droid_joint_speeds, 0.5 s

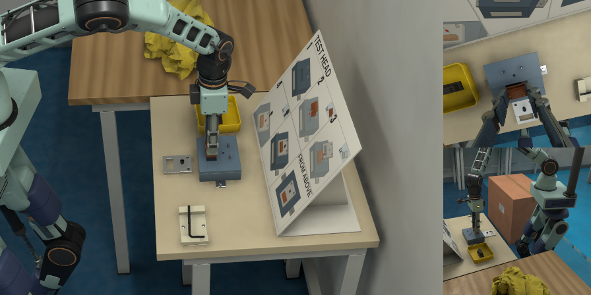R joints 13 53 45 102 -50 47 -138, 503 165 879, 0 0 -100, 24 -97 0, 37. Torso joints 410. Base. Camera 663 -1117 2082, -8 72 -69, 99 13 3

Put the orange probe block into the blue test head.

[-0.02, 0.03, -0.02, -0.02, -0.01, -0.01, 0.01, 0.99, 0.000, 0.000, 0.000, 0.000]
